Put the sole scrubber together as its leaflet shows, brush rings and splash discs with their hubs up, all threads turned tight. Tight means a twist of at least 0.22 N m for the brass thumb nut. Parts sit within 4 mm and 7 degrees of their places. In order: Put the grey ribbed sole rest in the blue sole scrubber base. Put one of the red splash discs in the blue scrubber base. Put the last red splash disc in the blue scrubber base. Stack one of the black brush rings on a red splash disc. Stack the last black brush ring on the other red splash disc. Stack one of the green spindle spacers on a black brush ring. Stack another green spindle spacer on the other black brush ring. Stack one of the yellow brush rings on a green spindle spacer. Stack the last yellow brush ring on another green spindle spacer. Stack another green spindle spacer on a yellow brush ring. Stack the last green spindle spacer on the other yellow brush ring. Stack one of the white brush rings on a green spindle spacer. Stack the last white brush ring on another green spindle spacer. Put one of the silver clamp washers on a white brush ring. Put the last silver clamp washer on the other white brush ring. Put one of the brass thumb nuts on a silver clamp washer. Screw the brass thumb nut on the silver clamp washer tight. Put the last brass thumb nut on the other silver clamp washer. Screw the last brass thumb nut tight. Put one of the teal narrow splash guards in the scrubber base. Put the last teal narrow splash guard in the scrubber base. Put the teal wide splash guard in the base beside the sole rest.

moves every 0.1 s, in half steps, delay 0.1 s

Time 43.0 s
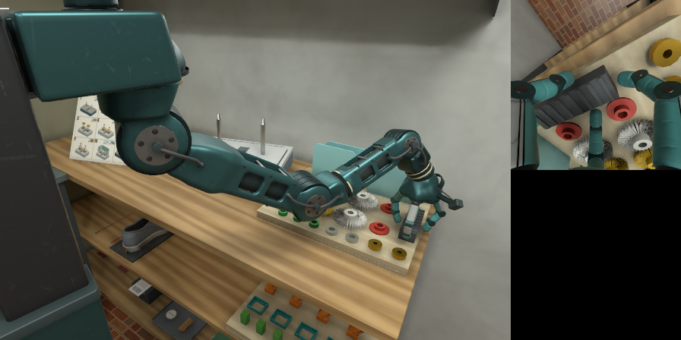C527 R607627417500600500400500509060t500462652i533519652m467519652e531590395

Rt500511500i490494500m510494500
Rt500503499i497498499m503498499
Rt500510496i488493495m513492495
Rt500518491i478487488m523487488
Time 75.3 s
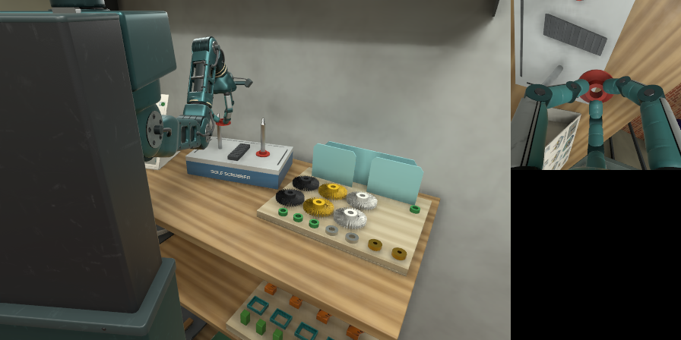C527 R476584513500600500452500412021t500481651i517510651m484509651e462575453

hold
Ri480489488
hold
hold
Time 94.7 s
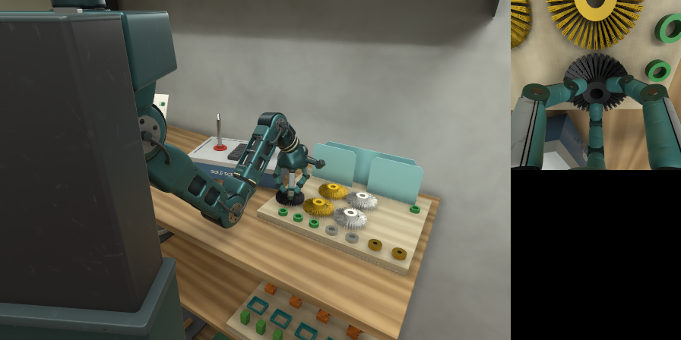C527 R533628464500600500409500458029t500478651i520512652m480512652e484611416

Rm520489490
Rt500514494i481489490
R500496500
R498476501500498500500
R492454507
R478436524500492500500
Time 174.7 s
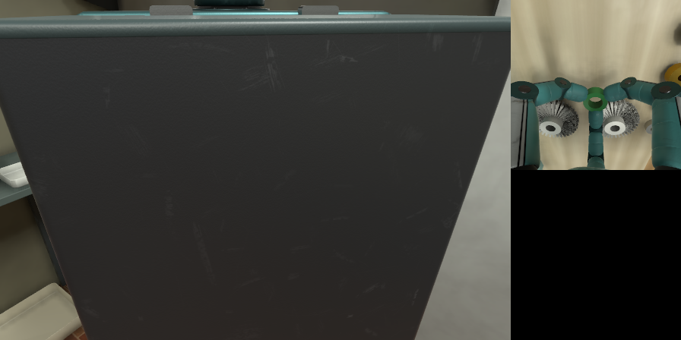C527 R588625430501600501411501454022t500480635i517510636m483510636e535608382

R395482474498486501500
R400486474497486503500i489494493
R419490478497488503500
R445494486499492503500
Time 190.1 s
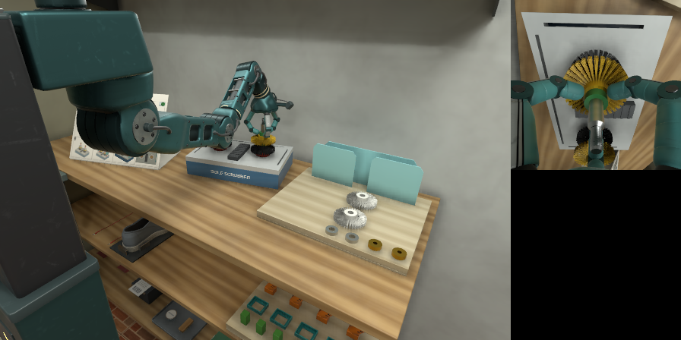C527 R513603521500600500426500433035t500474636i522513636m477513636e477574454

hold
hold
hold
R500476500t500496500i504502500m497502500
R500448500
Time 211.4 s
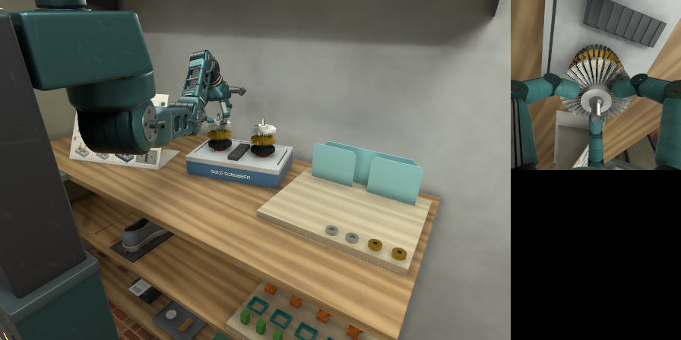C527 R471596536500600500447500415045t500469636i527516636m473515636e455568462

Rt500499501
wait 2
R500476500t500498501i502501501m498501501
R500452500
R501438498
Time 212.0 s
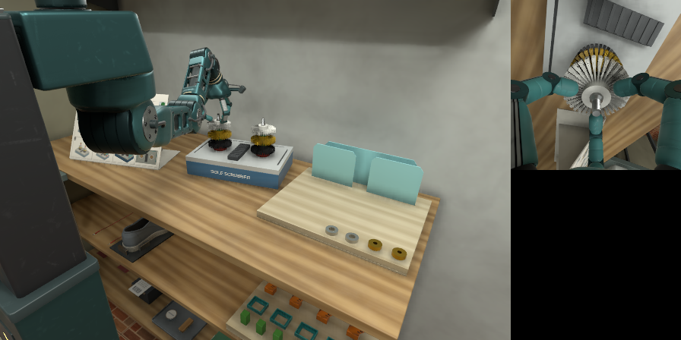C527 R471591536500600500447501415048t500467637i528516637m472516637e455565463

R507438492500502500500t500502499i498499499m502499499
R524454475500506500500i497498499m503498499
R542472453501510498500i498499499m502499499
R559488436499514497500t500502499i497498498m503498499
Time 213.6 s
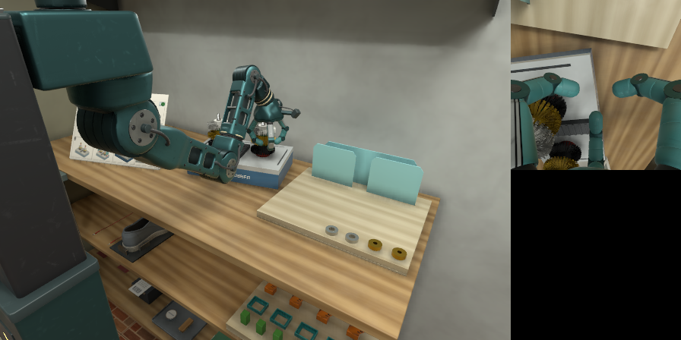C527 R519602484504600499415504448044t500470637i526515636m474515636e481596439

R550532414499520502500
R552532414499520502500
R553532413499522502500
R552532414500522500500
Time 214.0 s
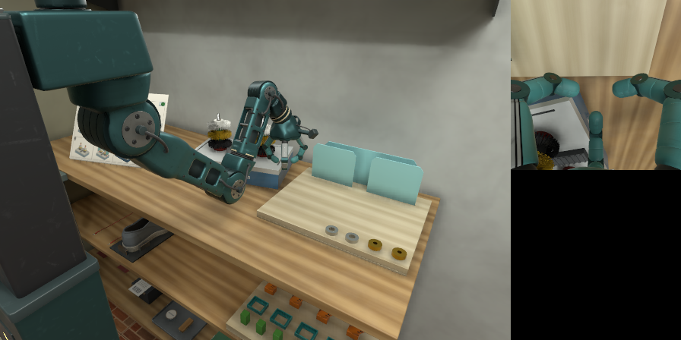C527 R531610464503600499407502463044t500470637i526515636m474515636e486604427

R552534414498520499500
R554534415498522499500
R553534417500524500500
R553536417501524503500
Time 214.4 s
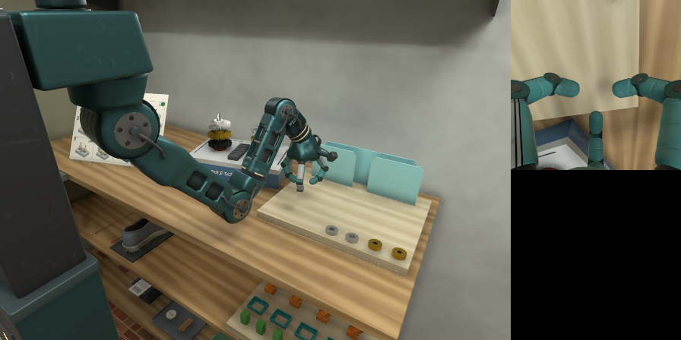C527 R542617445502600499402502479044t500470637i526515636m474515636e490609415

R553538417501524503500
R552538419502526501500
R548534424500524500500
R538526441500518500500
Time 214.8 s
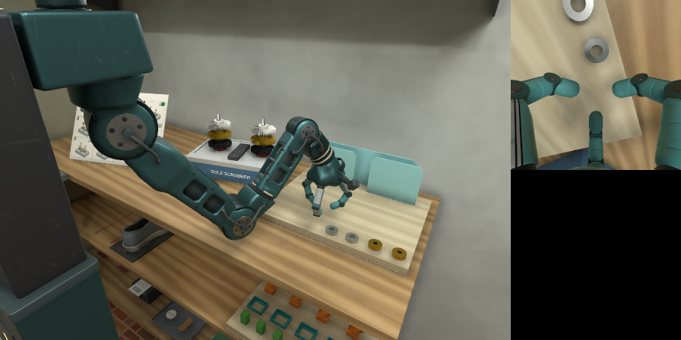C527 R553625427500600500400500498044t500470637i526515636m474515636e492612404

R525518460500512500500
R511508481500508500500
R504502495
hold
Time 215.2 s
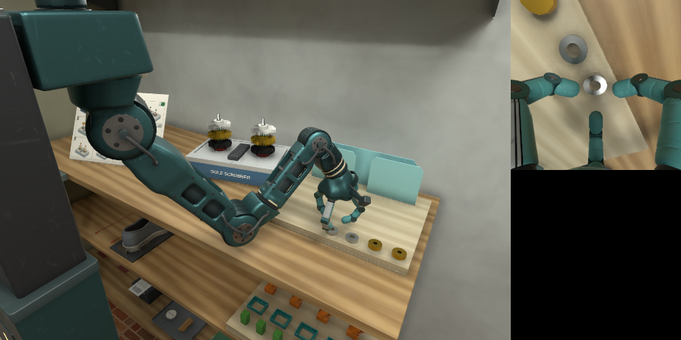C527 R557628422500600500400500504044t500470637i526515636m474515636e493612402

hold
R499520502
R499538502
R499540502
R500530500
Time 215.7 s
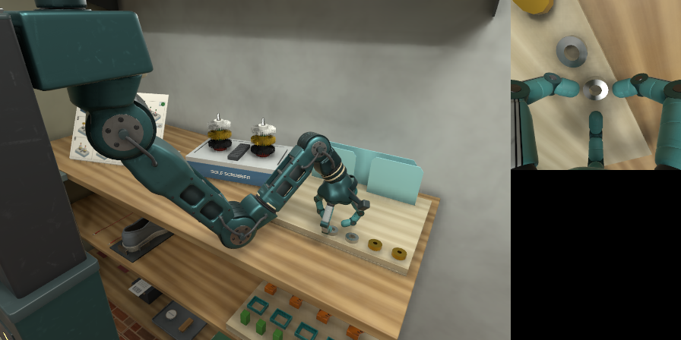C527 R557633422500600500400500504044t500470637i526515636m474515636e491615401

R500518500
hold
hold
Rt500504500i498499500m502499500
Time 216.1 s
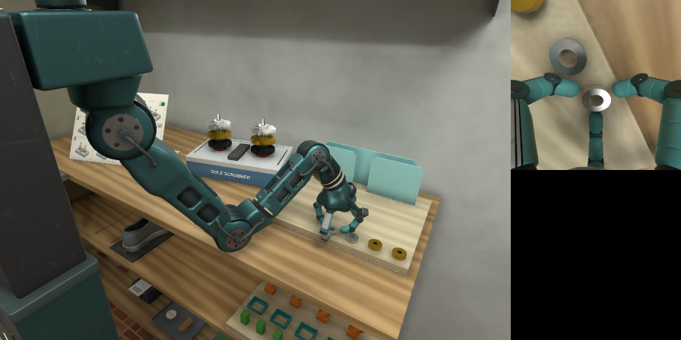C527 R557636422500600500400500504044t500470637i526515636m474515636e490615400

Rt500506500i493496500m504498500
Ri492495500
Rt500504500i496498500m504498500
Rt500503500i496498500m504498500
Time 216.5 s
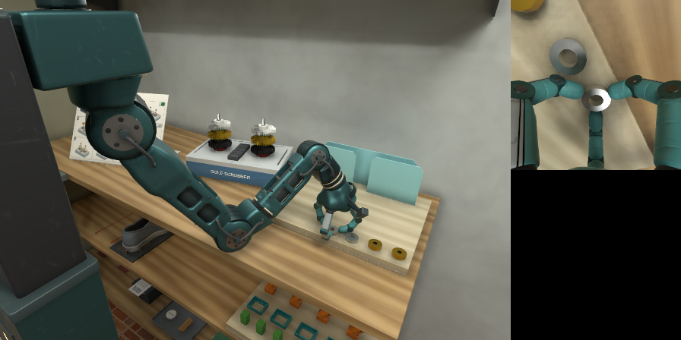C527 R557636422500600500400500504032t500476637i520511636m478513636e490615400

Rm504498500
Rt500500499i497498499m503498499
Rt500505496i491495494m509495494
Rt500510493i485491489m515491489
Rt500509494i487492491m513492491
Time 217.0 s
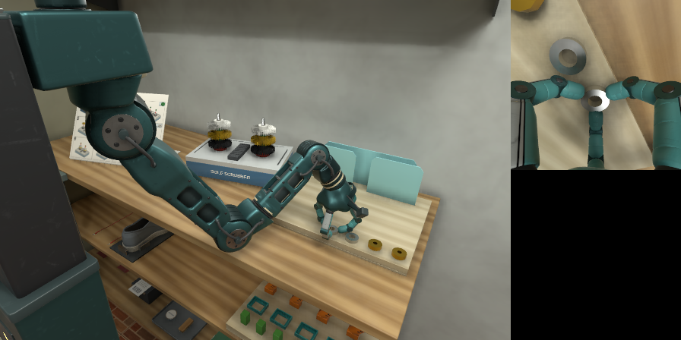C527 R557636422500600500400500504028t500477636i518510635m480512636e490615400

Rt500506497i491495495m509494495
Rt500505497i492495495
Rm509495495
R500498500i493495496m508495495
R499480504498498499500
R493460513t500504497i493496496
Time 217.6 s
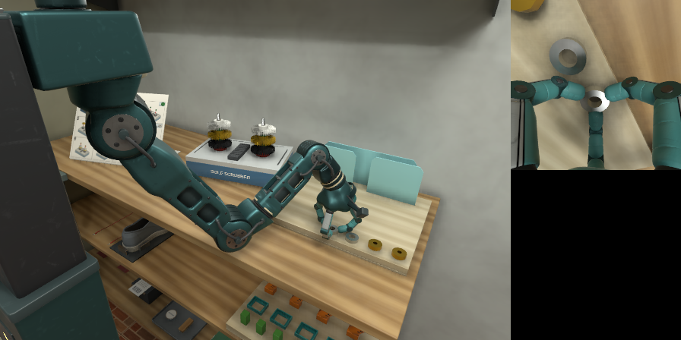C527 R557634423500600500400500504028t500477635i518510635m480512636e490615401

R480456538501494498500
R464464566500488500500
R455472584498484499500
R451478591498482499500
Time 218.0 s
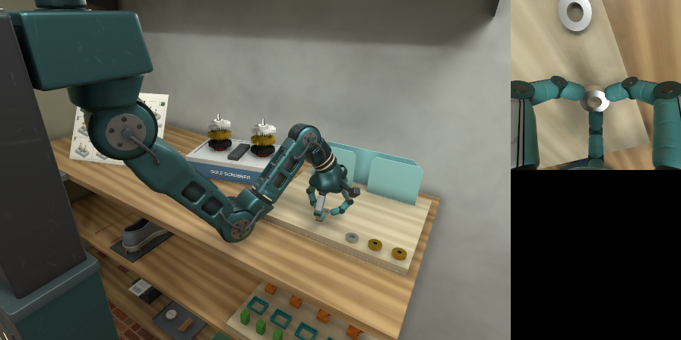C527 R550626435501600499400501496028t500477635i518510635m480512636e490612408

R449482594500482500500
R451484595500482500500
R449484594500482500500
R449482594500482500500
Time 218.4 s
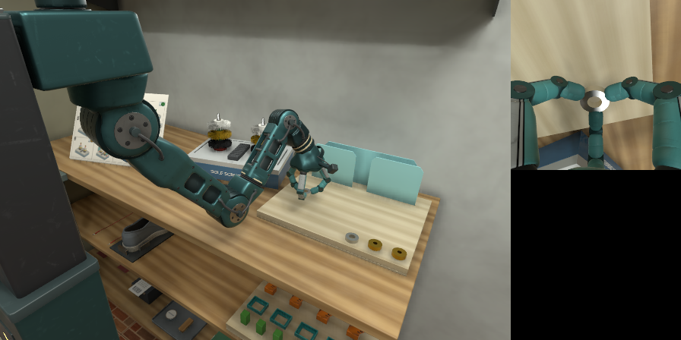C527 R539622456502600499402502482028t500477635i518510635m480512636e486609419

R448484592498482499500
R448482592499482497500
R450476593501482498500t500504498i493495495m507494495
R451468591500484500500i493495495m507494495
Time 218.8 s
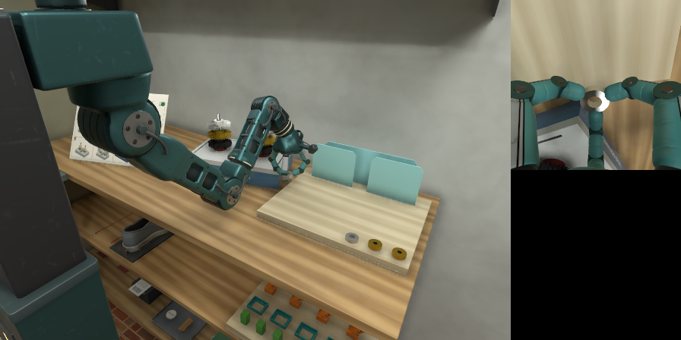C527 R528618477503600498405502468028t500477635i518510635m480512636e481604431

R451456582500484500500t500505498i493494495m508494494
R452444574502482501500t500504498i493495496m507494495
R450430563502482501500i493495496m507494495
R448422551502484501500i493495496m507494495
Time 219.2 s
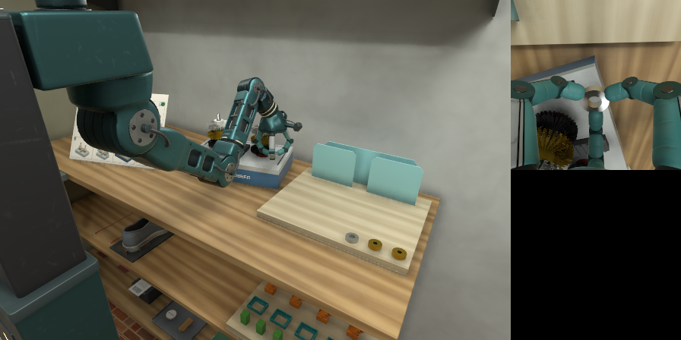C527 R517606494503600498410502456028t500477635i518510635m480512635e478593443

R443422546502482501500i493495496m507494495
R436428543501480503500i493495496m507494495
R426438546501478503500i493494496m507494495
R420450550501474503500i494494495m507493495
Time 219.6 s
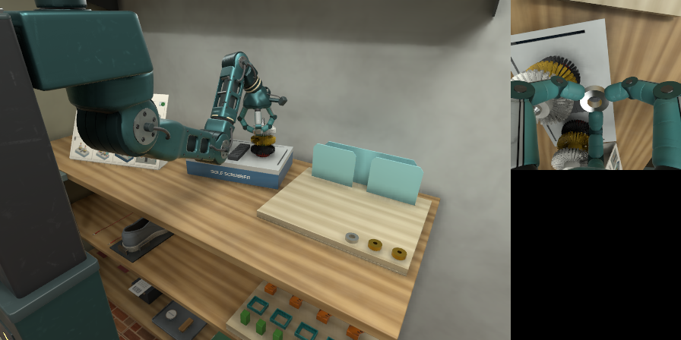C527 R503591504503600499418502443028t500477635i518510635m480512635e472582453

R420460556499474502500i494494495m507493495
R422468563499474502500i494494495m507493495
R424476570501474503500i494494496m507493495
R424482575501474503500t500505498i493494495m508493494
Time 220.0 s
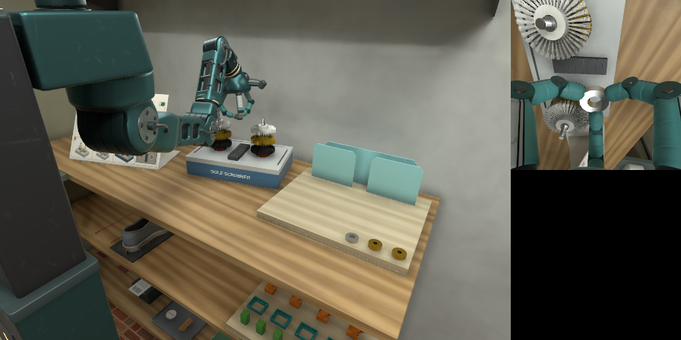C527 R486583518501600499431500428028t500477635i518510635m480512635e463572460

R429492574501474503500t500506497i492493494m509492493
R436502571501476503500t500507496i490492493m510491492
R452512557504480501500i490492492m511491491
R471516539504486501500i490492493m511491492
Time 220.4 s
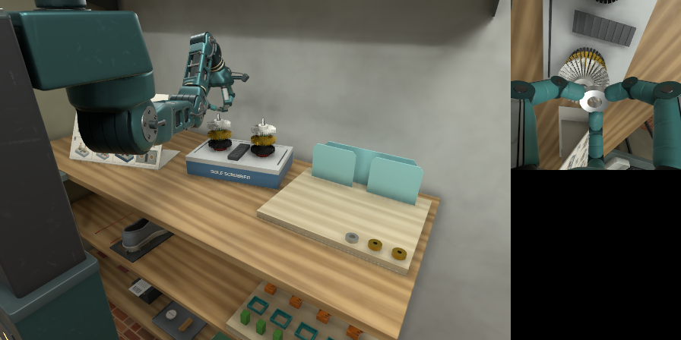C527 R472583533500600499445499417028t500477635i518510635m480512635e456561464

R489512519i490492493m511491492
R498502506502498501500i490492493m511490492
Rt500504498i494494496m507493495
Ri494494496m507493495
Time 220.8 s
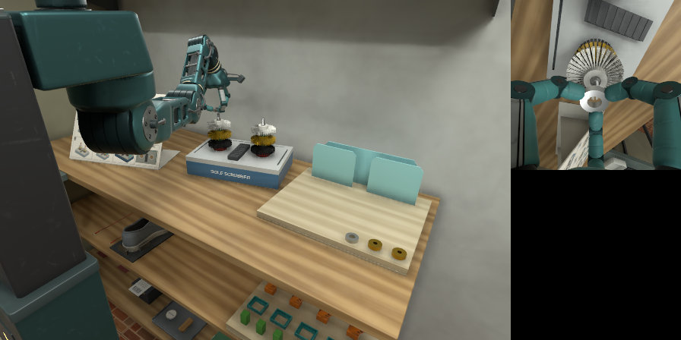C527 R470585535500600500448500415028t500477635i518510635m480512635e455560464

R502502501i494494496m507493495
R504512499i494494496m507493495
R507524498i494494496m507493495
R504530499i494494496m507492495
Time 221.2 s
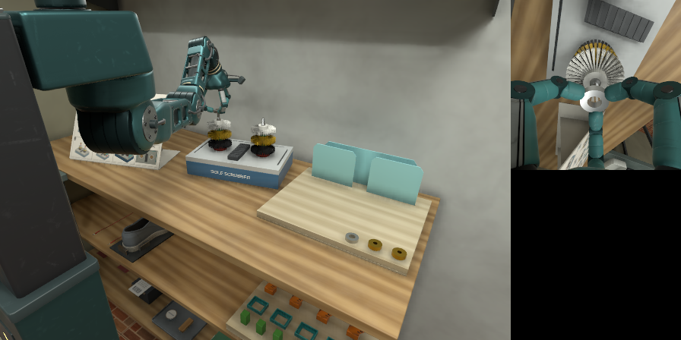C527 R471587535500600500448500415028t500477635i518510635m480512635e455563463

R502528501i494494496m507492495
R500524500i494494496m507492495
R499522497t500503499i496495497m505494496
R501514498t500501500i498498499m502498499
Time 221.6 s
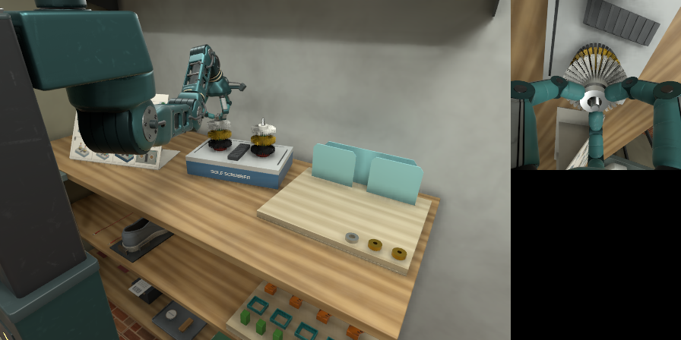C527 R471593535500600500448500415028t500477635i518510635m480512635e455567462

R500504500t500499500i501500500m499500500
Rt500499500
Rt500498500i502501500m498501500
Rt500497500i502501500m498501500
Rt500494500i506504500m495503500
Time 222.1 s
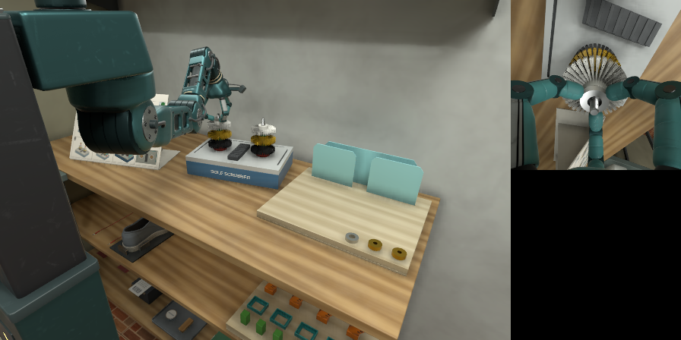C527 R471593535500600500448500415033t500474636i520511635m478513636e455567462

Rt500495500
Ri505503501
Rt500499501m499501501
hold
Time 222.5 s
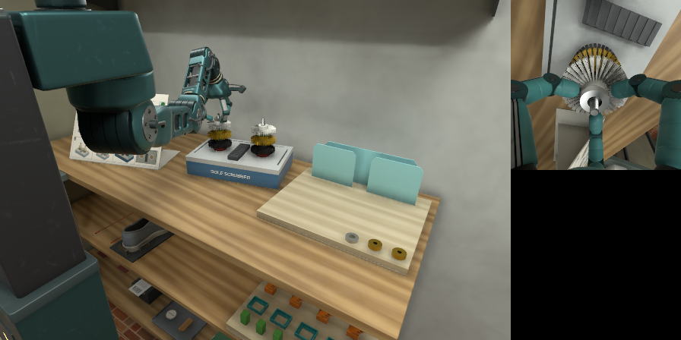C527 R471594535500600500448500415044t500469636i525515636m474515636e455567462

hold
R500476500
R500454500
R506444496
R515448488500504500500
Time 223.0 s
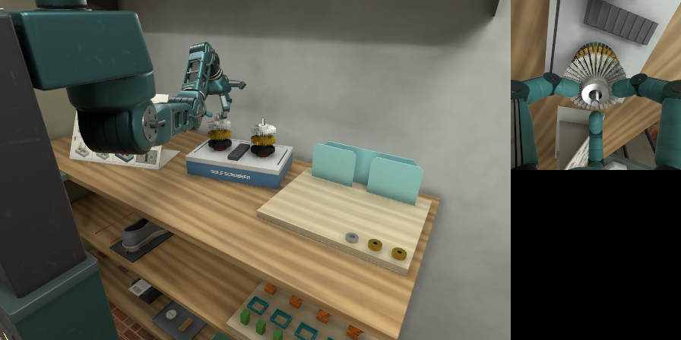C527 R471587535500600500448500415044t500469637i526515636m474515637e456562464

R538460471501510498500
R561478454501514498500
R576492442500516500500
R582500438500518500500
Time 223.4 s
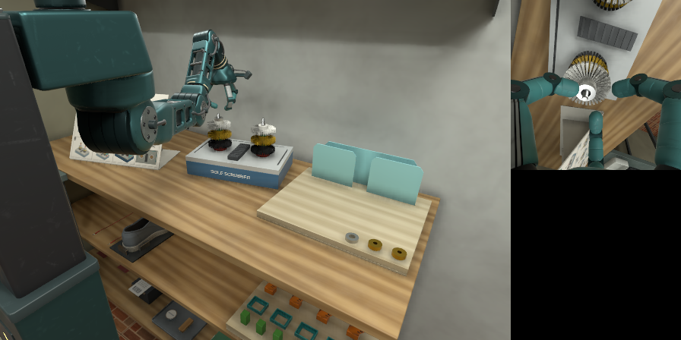C527 R481580528501600501441501419044t500469637i526515636m474515637e462565462

R582504436498518499500
R581508433498520499500
R579514433501520498500
R577520432501520498500
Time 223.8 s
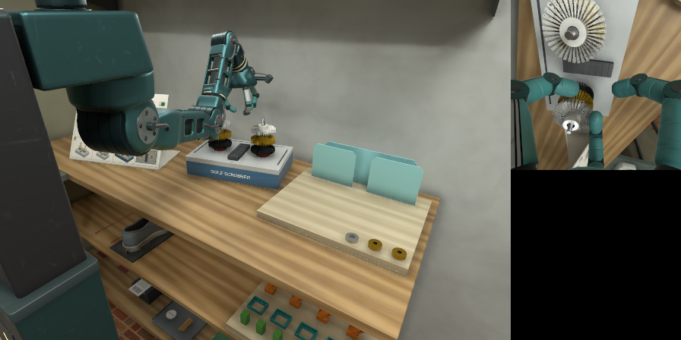C527 R499581513501600501430502429044t500469637i526515636m474515637e473573456

R572528430498520499500
R566534428498518499500
R562540429498518499500
R560544428500520500500
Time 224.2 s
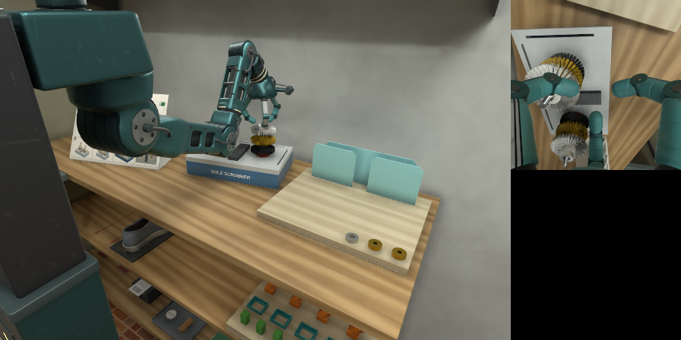C527 R514588497502600501420503440044t500469637i526515636m474515637e481583448

R560544426500520500500
R559542423498520499500
R555540422498518499500
R554538420500518500500
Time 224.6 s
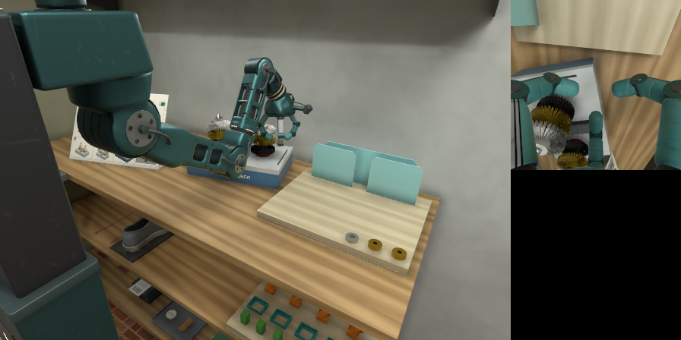C527 R527597481502600501412503452044t500469637i526515636m474515637e488593437

R552536419499520502500
R551536416499520502500
R551536416498518499500
R551536416498518499500
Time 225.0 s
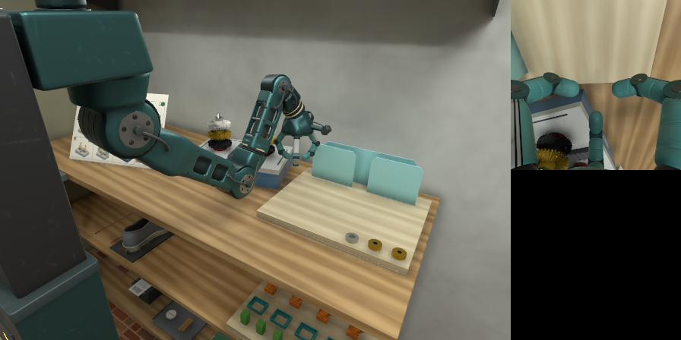C527 R539605462502600501406502466044t500469637i526515636m474515637e493601425

R550536418497520501500
R552536419499520502500
R552538419500520500500
R552538419500520500500
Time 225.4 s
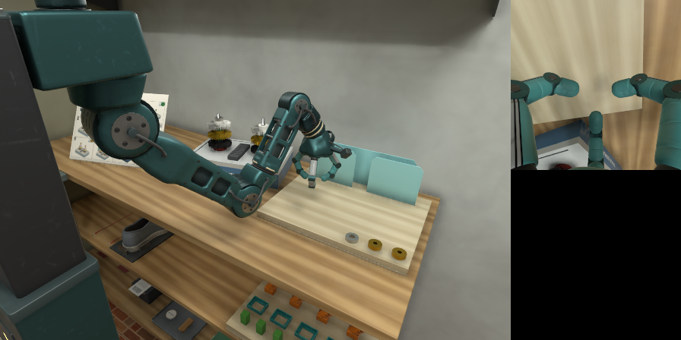C527 R550613444501600500402501480044t500469637i526515636m474515637e496605413

R552538419500520500500
R552538419498520499500
R552536421498520499500
R548534426500518500500
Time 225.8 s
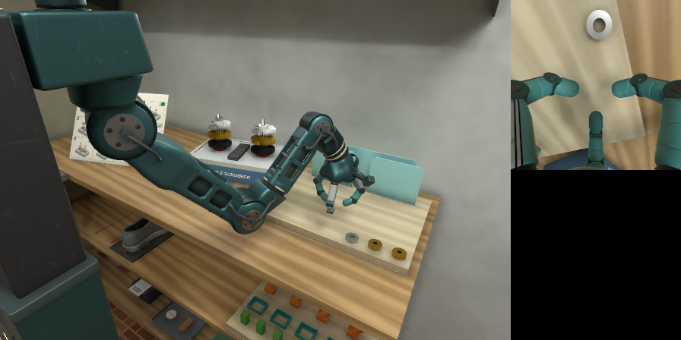C527 R562622426500600500400500496044t500469637i526515636m474515637e499608403

R535528443500514500500
R524518462500510500500
R511508481498506499500
hold
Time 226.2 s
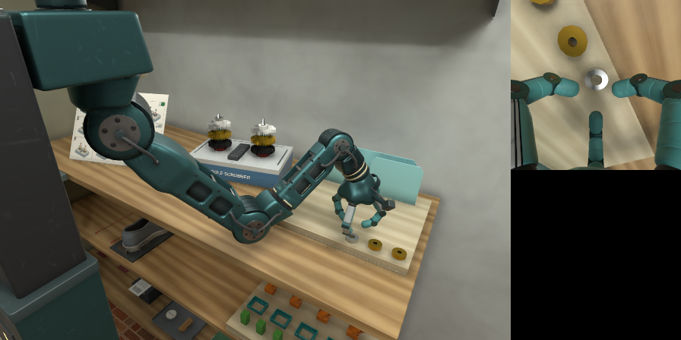C527 R569627414499600500400499505044t500469637i526515636m474515637e501608398

R499500502
R499500502501500498500
hold
hold
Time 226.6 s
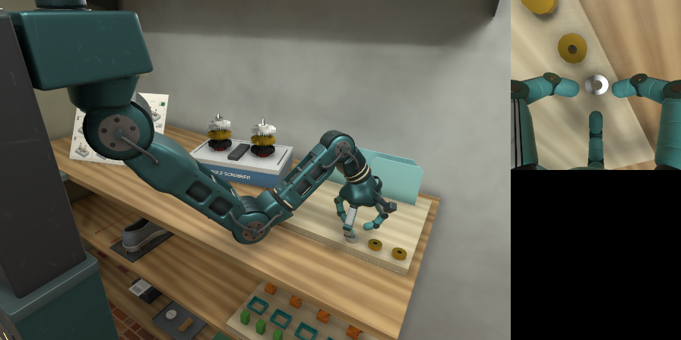C527 R569627414500600500400500506044t500469637i526515636m474515637e500608398

R500512500
R500526500
R498532499
R498532499
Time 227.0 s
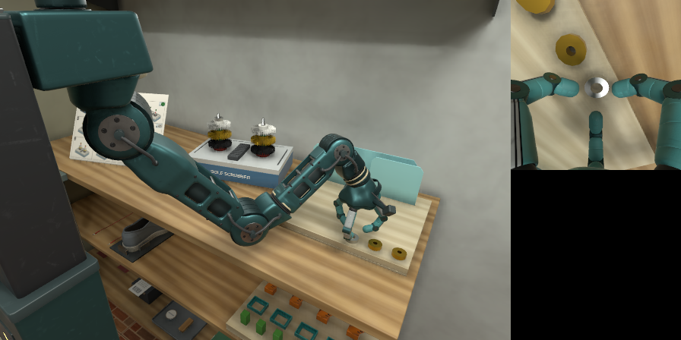C527 R569631414500600500400500506044t500469637i526515636m474515637e498610398

R500526500
R500518500
R500510500
hold
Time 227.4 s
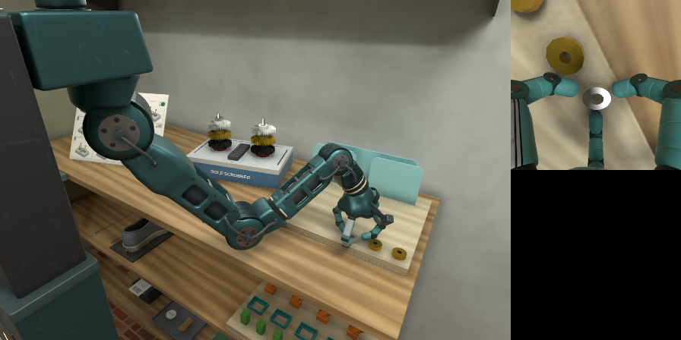C527 R569636414500600500400500506044t500469637i526515636m474515637e497612397

hold
Rt500501500i498499500m503499500
Rt500506500i496498500m504497500
hold
Rt500505500i496498500m505497500
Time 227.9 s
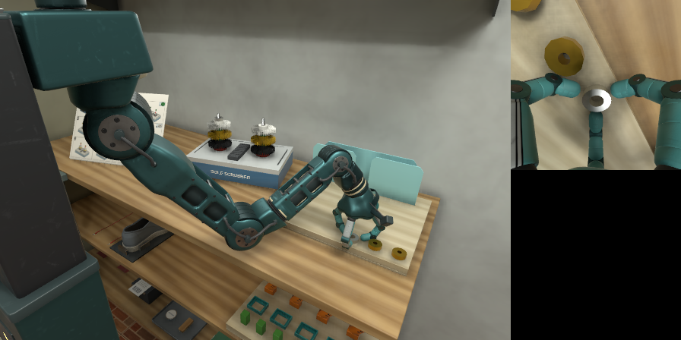C527 R569636414500600500400500506036t500474637i523513636m477513637e496612397

Rt500504500i496498500m504497500
Ri496498500m504497500
Rt500503500i499499500m501500500
Rt500503497i494496496m507496496
Rt500508494i487493491m513493491
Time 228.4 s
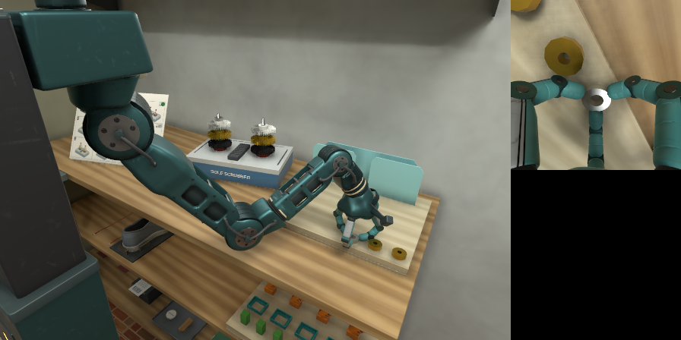C527 R569636414501600500400501506030t500477637i521512637m480512637e497612397

Rt500510492i484491488m517490487
Rt500509494i486492491m514492490
Rt500508495i487493492
Rm513492491
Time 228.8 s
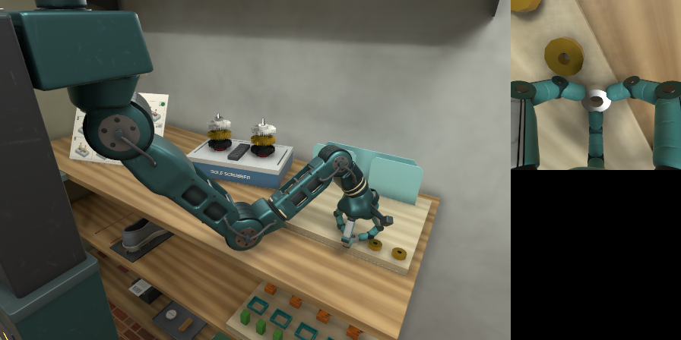C527 R569636414500600500400500506028t500477635i519511635m481511636e496612397

hold
Rt500507496i488493493
R500496500m512493492
R497478503
R494458511500498500500i489493493
R481448536500492500500
R468444561500486500500
